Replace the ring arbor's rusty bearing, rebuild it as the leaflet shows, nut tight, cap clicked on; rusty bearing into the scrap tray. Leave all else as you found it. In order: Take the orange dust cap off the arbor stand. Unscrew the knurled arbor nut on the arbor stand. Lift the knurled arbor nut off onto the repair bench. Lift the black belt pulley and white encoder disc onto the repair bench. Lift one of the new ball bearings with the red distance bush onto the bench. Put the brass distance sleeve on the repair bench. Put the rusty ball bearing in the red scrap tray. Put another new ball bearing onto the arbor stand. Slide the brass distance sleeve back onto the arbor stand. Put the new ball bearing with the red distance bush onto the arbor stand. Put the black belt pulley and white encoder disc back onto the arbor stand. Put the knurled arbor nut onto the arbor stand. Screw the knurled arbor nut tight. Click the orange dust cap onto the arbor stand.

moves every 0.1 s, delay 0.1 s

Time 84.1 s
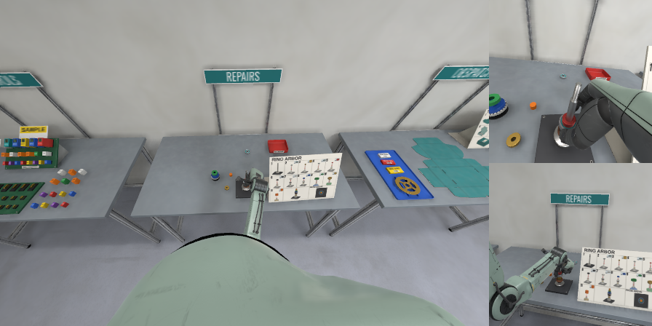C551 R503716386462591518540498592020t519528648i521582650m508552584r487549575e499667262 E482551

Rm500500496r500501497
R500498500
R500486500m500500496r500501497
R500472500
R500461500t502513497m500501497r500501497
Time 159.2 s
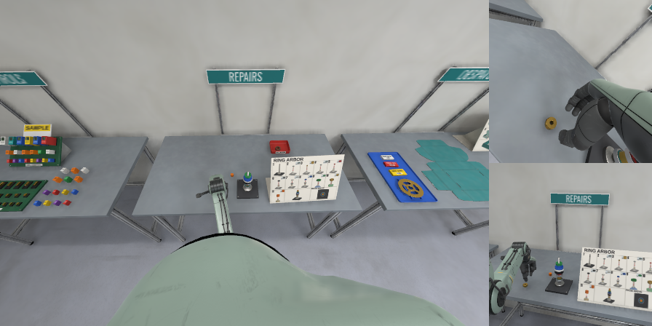C551 R455724371501600499475501597043t519525649i531587650m508588650r487548580e490667261 E482551

R492519498501498501500
R497511499
R499504500
hold
hold
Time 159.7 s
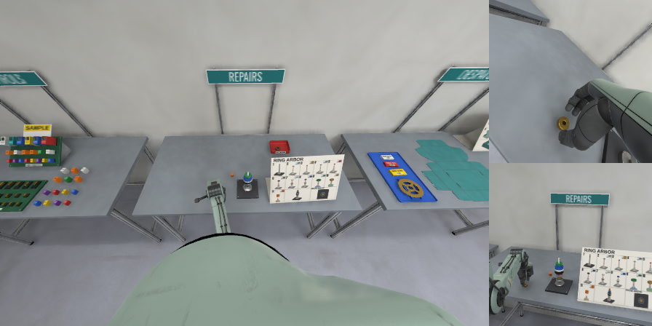C551 R452730370500600500473500596044t519525649i531587650m508588650r487548580e489667260 E482551

hold
R500509500t500502500i500498500m500497500
R499517500t500504500m500499500
R499514501t500502500i500499500
R500506501t500502500i500499500m500499500
R500502500t500499500
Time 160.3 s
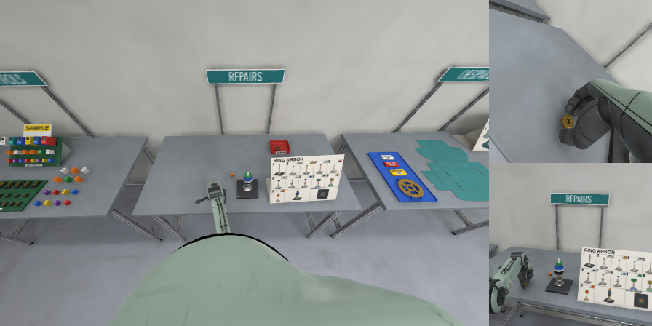C551 R452735371500600500473500596039t520528649i531586650m508586650r487548580e489667261 E482551

hold
hold
hold
Rt500502500i500499500m500499500
Rt500505500i500496500m500496500
Ri500496500m500496500
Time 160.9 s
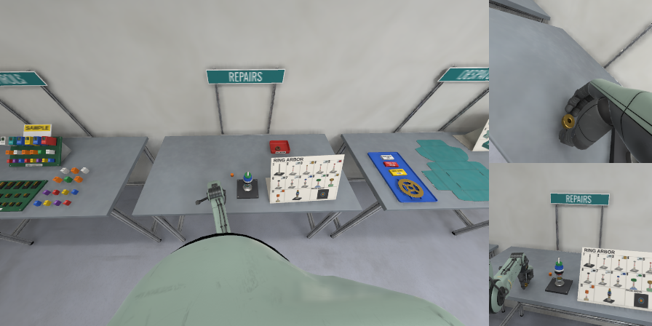C551 R452735370500600500473500596036t520529649i531584650m508584650r487548580e489667261 E482551

Rt500505500i500495500m500496500
Rt500504500i500495500m500496500
Rt500504500i500495500m500496500
Rt500504500i500495500m500495500
Rt500499500i500495500m500495500
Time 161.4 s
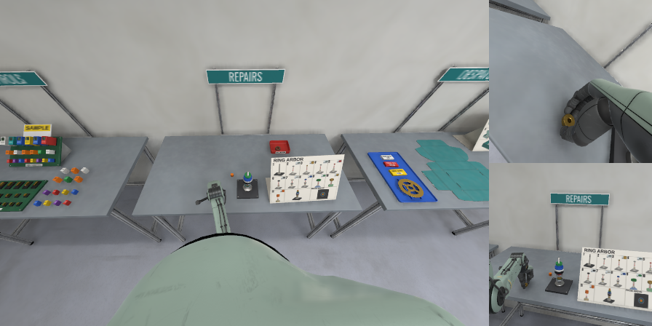C551 R452735371500600500473500596025t520534649i531577650m508578650r487548580e489667261 E482551

Rt500503499i500499499m500499499
Rt500510498i499497499m500498499r500500498
Rt501517496i499496499m500496498r500500496
Rt501516496i499494499m500494498
R501498500t502515496i499492498m500492497r500500496
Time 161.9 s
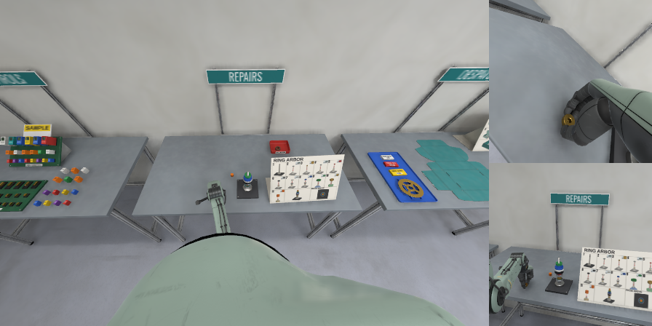C551 R452735371500600500473500596021t519537649i531576650m508578650r487549576e489667261 E482551

R503486501i499491497r500500497
R508472503r500500497
R519463506r500501497
R529461508
R536461510499499500500t502515496i499493498r500501497
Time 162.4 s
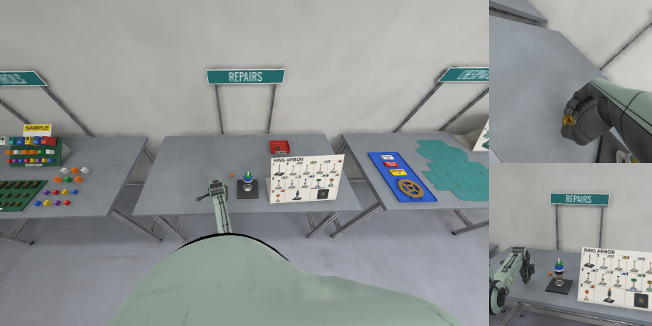C551 R460721373500600500473500596021t519536649i531575650m508577650r487549571e491667261 E482551

R538462511
R539462512r500501497
R539463511
R539463511
R539463511500499499500r500501499
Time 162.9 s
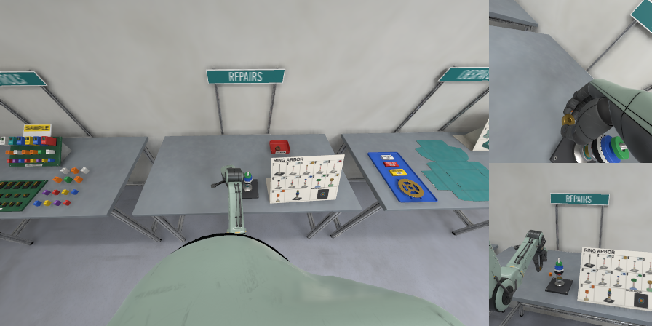C551 R479702378500600500473500596021t519536649i531575650m508577650r487551568e495665268 E482551

R539463511
R538464511
R535469511499500500500
R531475510
R522488507
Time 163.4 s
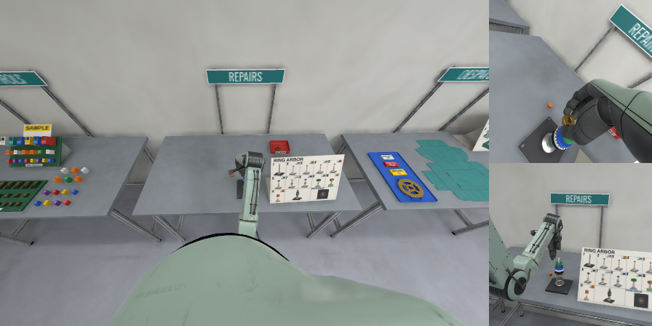C551 R499684384500600500472500596021t519536649i531575650m508577650r487551567e501661280 E482551

R513499503
R506503501
hold
R500500500
Rt503515496m499492497
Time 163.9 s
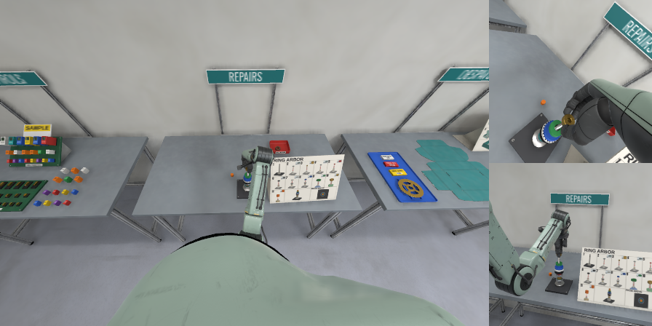C551 R504683385500600500472500596021t519536649i531575650m508577650r487551567e503661281 E482551

R500500500500499500500
hold
hold
R499502499
R499504498
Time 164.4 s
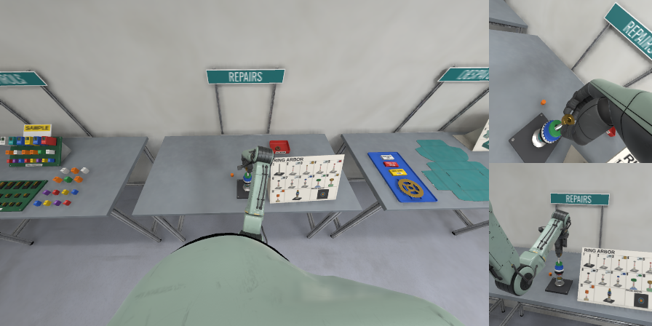C551 R504683385500600500471500596020t520536649i531575650m508576649r487551567e503661281 E482551

R499505499
R500505500
R500504500
R500503500
R500502500
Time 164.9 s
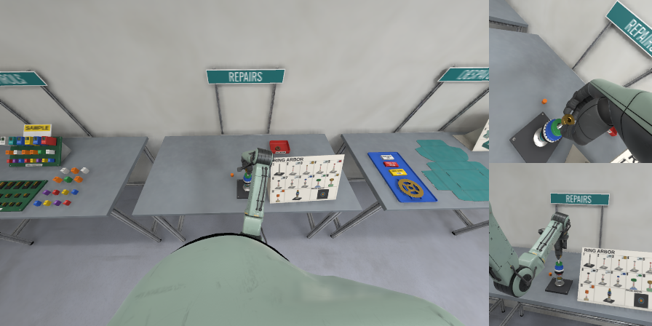C551 R504686385500600500471500596020t520536649i531575650m508576649r487551567e503661280 E482551

hold
hold
hold
R500508500
R500516500
R499514500
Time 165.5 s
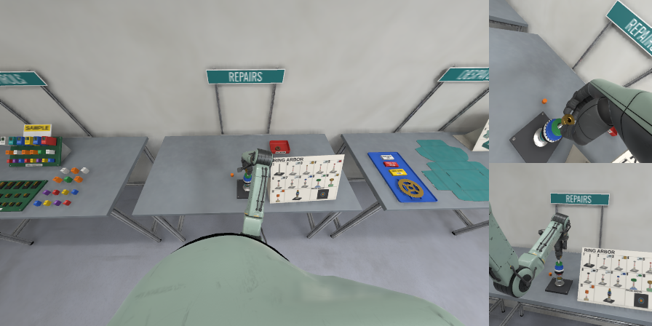C551 R504689385500600499471501596020t520536649i531575650m508576649r487551567e502662279 E482551

R499508499
hold
R500501500
hold
hold
R499501500500515500500
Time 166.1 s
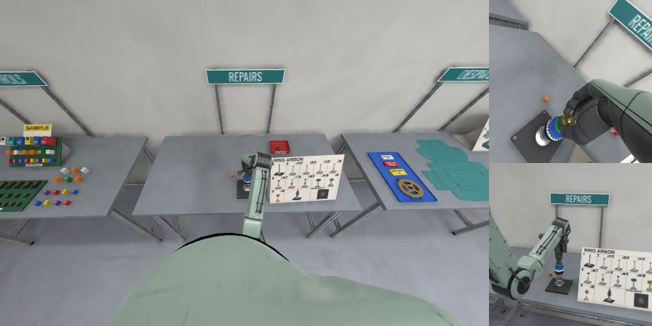C551 R504691385500600500471500596020t520536649i531575650m508576649r487551567e502662278 E482551

R499501500500530500500
R499501500500534500500i498492497m500494498
R499501500500535499500
R500501500500535499500
R500501500500535499500
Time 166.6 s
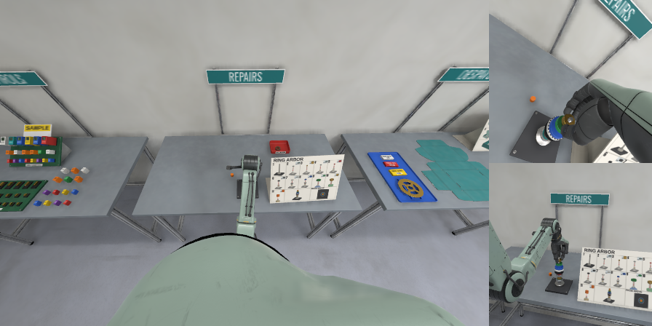C551 R504692385500600500525500597020t519536649i531575649m508576649r487551567e496664274 E482551

R500501500500536499500
R500501500500536499500
R500501500500537500500
R500501500500537500500
R500501500499538499500
